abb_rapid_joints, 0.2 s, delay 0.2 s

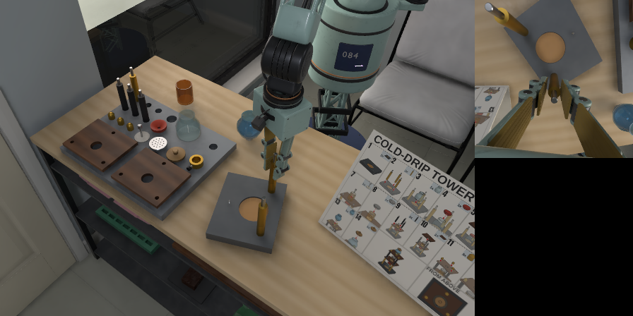R joints 21 46 101 0 33 -150, 765 -289 961, 0 0 -100, -78 -63 0, 29. Torso joints 223. Base. Camera 1480 -336 1774, -67 -5 -74, -8 100 1
MoveAbsJ [21.4,45.9,101.4,-0.1,32.7,-150.3], vmax, fine, tool0;
g_MoveTo 28.8;
Set_torso [222.8];
Set_base [0.0,0.0,0.0];

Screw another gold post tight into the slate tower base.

MoveAbsJ [21.4,45.9,101.4,-0.1,32.6,-149.8], vmax, fine, tool0;
g_MoveTo 0.0;
Set_base [0.1,0.1,0.0];
